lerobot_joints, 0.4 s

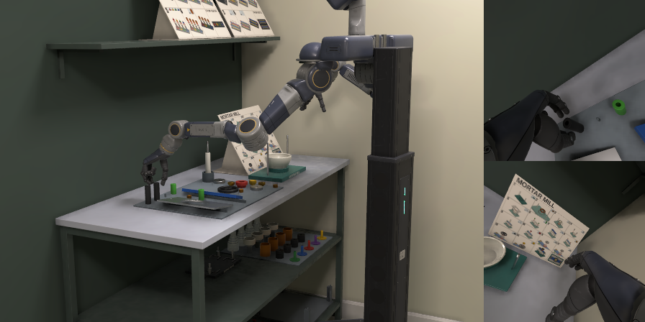R joints 83 61 -62 106 59 -85 8, 457 -397 276, 0 0 -100, 100 -1 0, 96, tips 15 -12 123, 21 106 124, 4 106 125, -13 107 122, -28 104 102. L joints 57 54 -64 54 42 -50 8, 611 472 80, 0 0 -100, -96 -28 0, 35, tips 15 -22 125, 23 -71 125, 6 -72 125, -10 -40 66, -21 -39 59. Torso joints 703. Base. Camera -1105 2174 644, 60 -78 -20, -79 -61 -1
{"right_j1.pos": 82.7, "right_j2.pos": 60.6, "right_j3.pos": -62.2, "right_j4.pos": 106.2, "right_j5.pos": 59.3, "right_j6.pos": -84.9, "right_j7.pos": 7.9, "right_grip.pos": 100, "right_thumb_x.pos": 14.9, "right_thumb_y.pos": -12.0, "right_thumb_z.pos": 123.1, "right_index_x.pos": 21.1, "right_index_y.pos": 105.7, "right_index_z.pos": 124.2, "right_middle_x.pos": 4.0, "right_middle_y.pos": 106.3, "right_middle_z.pos": 125.3, "right_ring_x.pos": -12.5, "right_ring_y.pos": 106.7, "right_ring_z.pos": 121.6, "right_little_x.pos": -28.1, "right_little_y.pos": 104.4, "right_little_z.pos": 102.2, "left_j1.pos": 56.6, "left_j2.pos": 54.4, "left_j3.pos": -64.2, "left_j4.pos": 53.9, "left_j5.pos": 42.4, "left_j6.pos": -49.7, "left_j7.pos": 8.1, "left_grip.pos": 36, "left_thumb_x.pos": 15.3, "left_thumb_y.pos": -21.6, "left_thumb_z.pos": 124.5, "left_index_x.pos": 23.5, "left_index_y.pos": -71.2, "left_index_z.pos": 125.3, "left_middle_x.pos": 6.0, "left_middle_y.pos": -72.0, "left_middle_z.pos": 124.8, "left_ring_x.pos": -10.1, "left_ring_y.pos": -40.4, "left_ring_z.pos": 66.3, "left_little_x.pos": -21.1, "left_little_y.pos": -39.3, "left_little_z.pos": 59.3, "t1.pos": 702.9, "forward.pos": 0.0, "left.pos": 0.0, "turn_left.pos": 0.0}

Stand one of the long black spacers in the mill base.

{"right_j1.pos": 82.7, "right_j2.pos": 60.6, "right_j3.pos": -62.2, "right_j4.pos": 106.2, "right_j5.pos": 59.3, "right_j6.pos": -84.9, "right_j7.pos": 7.9, "right_grip.pos": 100, "right_thumb_x.pos": 14.9, "right_thumb_y.pos": -12.0, "right_thumb_z.pos": 123.1, "right_index_x.pos": 21.1, "right_index_y.pos": 105.6, "right_index_z.pos": 124.3, "right_middle_x.pos": 3.9, "right_middle_y.pos": 106.3, "right_middle_z.pos": 125.3, "right_ring_x.pos": -12.6, "right_ring_y.pos": 106.7, "right_ring_z.pos": 121.6, "right_little_x.pos": -28.2, "right_little_y.pos": 104.3, "right_little_z.pos": 102.2, "left_j1.pos": 56.2, "left_j2.pos": 54.0, "left_j3.pos": -64.2, "left_j4.pos": 53.1, "left_j5.pos": 42.2, "left_j6.pos": -48.9, "left_j7.pos": 7.9, "left_grip.pos": 23, "left_thumb_x.pos": 15.4, "left_thumb_y.pos": -28.4, "left_thumb_z.pos": 124.5, "left_index_x.pos": 23.5, "left_index_y.pos": -63.3, "left_index_z.pos": 125.3, "left_middle_x.pos": 5.9, "left_middle_y.pos": -65.6, "left_middle_z.pos": 124.9, "left_ring_x.pos": -10.2, "left_ring_y.pos": -40.5, "left_ring_z.pos": 66.5, "left_little_x.pos": -20.7, "left_little_y.pos": -39.3, "left_little_z.pos": 59.1, "t1.pos": 702.9, "forward.pos": 0.0, "left.pos": -0.1, "turn_left.pos": 0.0}
